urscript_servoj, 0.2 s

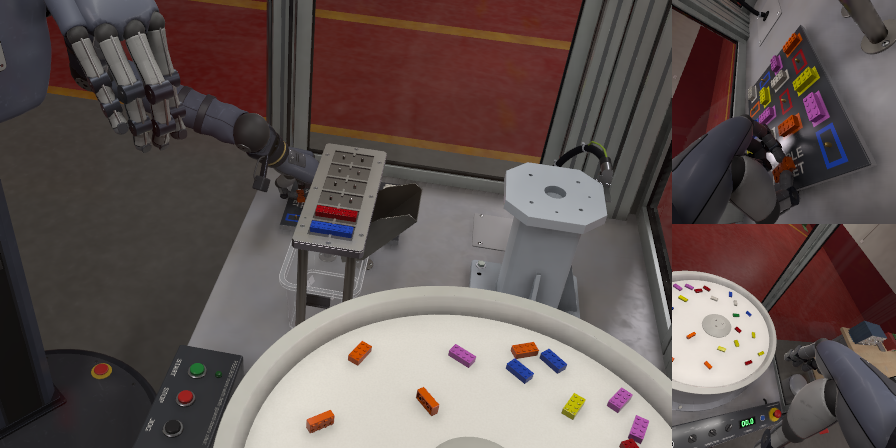R joints 118 10 -80 65 -102 94 -126, 611 -11 1379, 0 0 -100, 100 0 0, 96, tips 15 -12 123, 21 106 124, 4 106 125, -13 107 122, -28 104 102. L joints -36 12 36 100 -5 -50 29, 164 587 734, -25 19 -95, -61 -79 1, 4, tips 18 -32 107, 18 -59 108, 7 -44 67, -9 -40 59, -21 -40 54. Torso joints 783. Base. Camera 1146 -297 1721, -55 56 -62, 68 73 6
servoj([2.0595, 0.1795, -1.3924, 1.1389, -1.7739, 1.6404, -2.2033]) # right
rq_move(0) # right
set_thumb([0.015, -0.012, 0.123]) # right
set_index([0.021, 0.106, 0.124]) # right
set_middle([0.004, 0.106, 0.125]) # right
set_ring([-0.013, 0.107, 0.122]) # right
set_little([-0.028, 0.104, 0.102]) # right
servoj([-0.6251, 0.2072, 0.6318, 1.7388, -0.0895, -0.8652, 0.5133]) # left
rq_move(245) # left
set_thumb([0.018, -0.032, 0.107]) # left
set_index([0.018, -0.059, 0.108]) # left
set_middle([0.007, -0.044, 0.067]) # left
set_ring([-0.009, -0.040, 0.059]) # left
set_little([-0.021, -0.040, 0.054]) # left
set_torso([0.783])
set_base([0.000, 0.000, 0.0000])

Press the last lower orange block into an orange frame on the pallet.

rq_move(255) # left
set_thumb([0.019, -0.040, 0.103]) # left
set_index([0.020, -0.050, 0.104]) # left
set_middle([0.007, -0.044, 0.064]) # left
set_ring([-0.010, -0.041, 0.057]) # left
set_little([-0.021, -0.041, 0.052]) # left
set_base([0.000, 0.000, 0.0003])
